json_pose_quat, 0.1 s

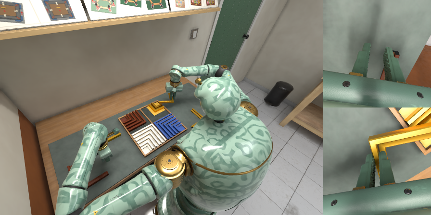R 524 -158 88, -1 0 -100, 50 87 0, 9. L 368 398 78, 0 -1 -100, -100 0 0, 24. Base. Camera -29 414 773, 53 -46 -71, -60 -80 7
{"right": {"position": [0.524, -0.158, 0.088], "rotation": [0.003, -0.257, -0.966, 0.002], "gripper": 0.009}, "left": {"position": [0.368, 0.398, 0.078], "rotation": [0.000, 0.708, -0.706, 0.003], "gripper": 0.024}, "base": [0.000, 0.000, 0.000]}

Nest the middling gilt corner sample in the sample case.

{"right": {"position": [0.516, -0.103, 0.085], "rotation": [0.003, -0.452, -0.892, 0.001], "gripper": 0.000}, "left": {"position": [0.346, 0.448, 0.071], "rotation": [0.000, 0.708, -0.706, 0.001]}}
